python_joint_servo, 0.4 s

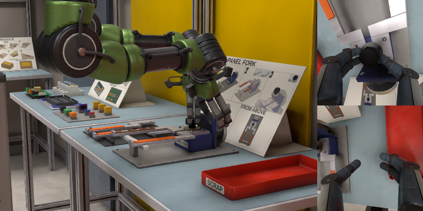R joints -4 -12 104 50 -67 78, 483 -99 150, 45 13 -88, -3 -99 -17, 40, tips 0 -29 145, 12 28 147, -12 28 147. L joints -11 18 69 -26 -80 -103, 570 139 98, -11 -21 -97, 44 87 -24, 35, tips 0 27 144, 12 -26 146, -12 -25 146. Torso joints 845. Base. Camera -311 -1164 439, 50 85 -18, 86 -51 -1
right.servo_j([-0.073, -0.217, 1.823, 0.880, -1.163, 1.362])
right.gripper.move(0.040)
right.move_thumb(0.000, -0.029, 0.145)
right.move_index(0.012, 0.028, 0.147)
right.move_middle(-0.012, 0.028, 0.147)
left.servo_j([-0.197, 0.310, 1.200, -0.445, -1.394, -1.791])
left.gripper.move(0.035)
left.move_thumb(0.000, 0.027, 0.144)
left.move_index(0.012, -0.026, 0.146)
left.move_middle(-0.012, -0.025, 0.146)
torso.move(0.845)
base.move(0.000, 0.000, 0.000)

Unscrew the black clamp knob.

right.servo_j([-0.072, -0.218, 1.824, 0.881, -1.163, 1.361])
right.move_index(0.012, 0.028, 0.146)
right.move_middle(-0.012, 0.028, 0.146)
left.servo_j([-0.195, 0.337, 1.161, -0.409, -1.690, -1.140])
left.gripper.move(0.020)
left.move_thumb(0.000, -0.001, 0.133)
left.move_index(0.012, -0.003, 0.138)
left.move_middle(-0.012, -0.005, 0.139)
